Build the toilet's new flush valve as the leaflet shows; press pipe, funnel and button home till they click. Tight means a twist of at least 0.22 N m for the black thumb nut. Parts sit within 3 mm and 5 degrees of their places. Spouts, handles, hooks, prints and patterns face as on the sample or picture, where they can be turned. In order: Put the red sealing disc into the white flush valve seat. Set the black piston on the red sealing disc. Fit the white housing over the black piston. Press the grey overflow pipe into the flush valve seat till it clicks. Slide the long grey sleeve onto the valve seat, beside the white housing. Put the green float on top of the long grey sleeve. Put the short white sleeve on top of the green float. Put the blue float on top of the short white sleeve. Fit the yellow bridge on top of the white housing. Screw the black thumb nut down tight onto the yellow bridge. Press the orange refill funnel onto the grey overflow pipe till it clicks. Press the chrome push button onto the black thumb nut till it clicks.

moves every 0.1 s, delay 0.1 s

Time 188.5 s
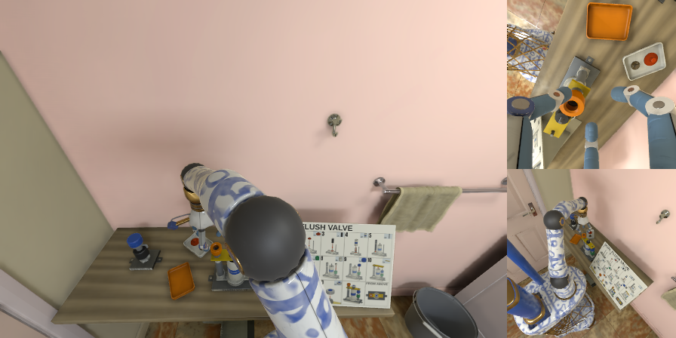C533 R459636354500600498497502600057t500463647i532518647m469518647e501550290

R497503529
R501507520
R502509510
R501506503
hold
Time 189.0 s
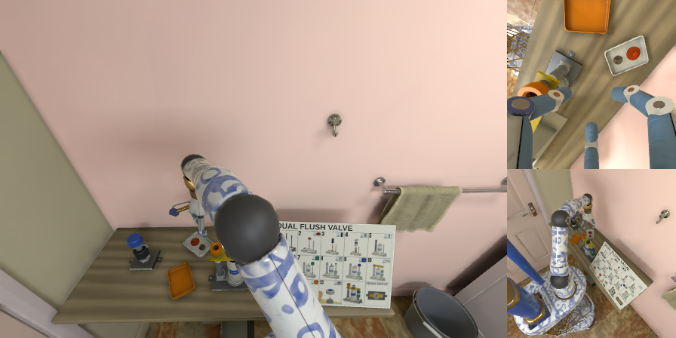C533 R456638366500600499497501600057t500463647i532518647m468518647e496557299

R500500500
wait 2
B500503500
B500508500
B500514500
B500519500
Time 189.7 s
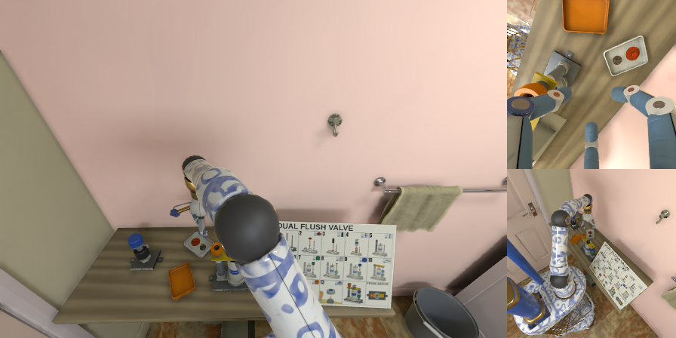C533 R456638367500600499497501600057t500463647i532518647m468518647e496557299

B500524500
B500529500
B499534500
B499539500
B500542500
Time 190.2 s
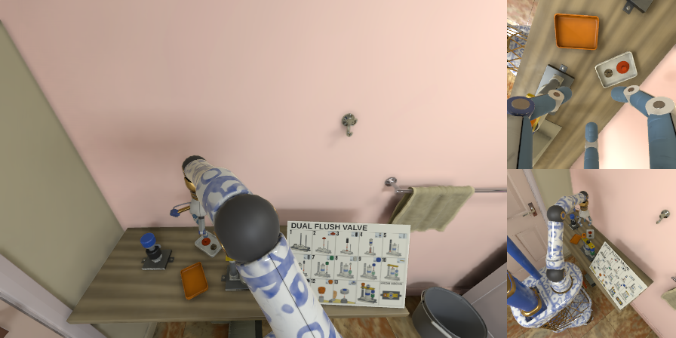C533 R456638367500600499497501600057t500463647i532518647m468518647e496557299

B500545500
B500548499
B499550499
B499552500
B500552500
